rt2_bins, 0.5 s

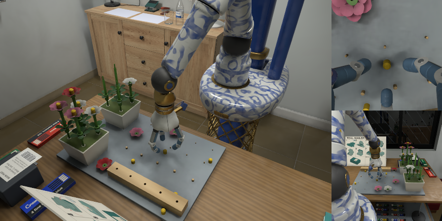R 470 -66 837, 0 0 -100, 68 74 0, 50, tips 0 -33 147, 29 17 147, -29 17 146. Base. Camera 968 263 1426, -67 -44 -60, -54 84 -1

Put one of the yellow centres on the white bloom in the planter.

0 128 128 109 128 128 128 198 128 134 128 123 125 128 132 126 128 128 128 128
